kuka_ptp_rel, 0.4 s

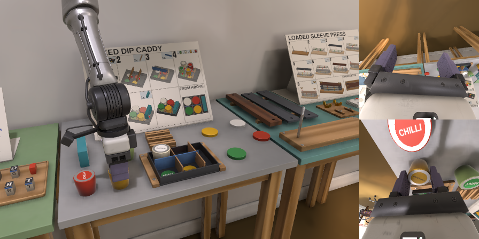R joints -7 47 -46 79 37 -43 -80, 217 -408 848, 0 0 -100, -94 -34 0, 47. L joints 17 22 -36 97 28 -97 36, 440 179 1056, 0 0 -100, 0 -100 0, 94. Torso joints 687. Base. Camera 760 -262 1231, -91 1 -42, 1 100 -1

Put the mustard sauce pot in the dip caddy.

R: PTP_REL {A1 -1.71, A2 2.72, A3 0.91, A4 6.45, A5 -1.28, A6 -2.83, A7 3.39}
R: GRIP(37.5)
